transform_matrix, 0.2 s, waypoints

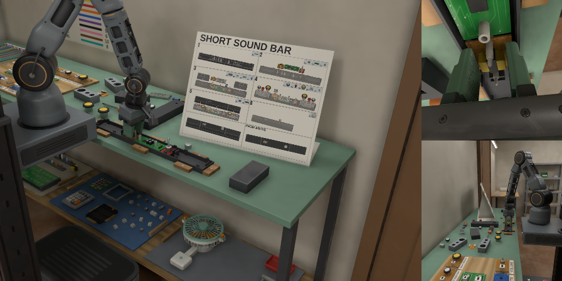R 277 -169 34, 0 18 -98, -100 -2 0, 32. Base. Camera -631 -1153 695, 72 52 -46, 60 -80 4
matrix: 0.020 -1.000 -0.005 0.277 -0.984 -0.021 0.175 -0.169 -0.175 0.001 -0.985 0.034; gripper: 0.032
base: 0.000 0.000 0.000

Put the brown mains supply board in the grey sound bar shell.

matrix: 0.020 -1.000 -0.009 0.277 -0.984 -0.021 0.174 -0.169 -0.174 0.005 -0.985 0.038
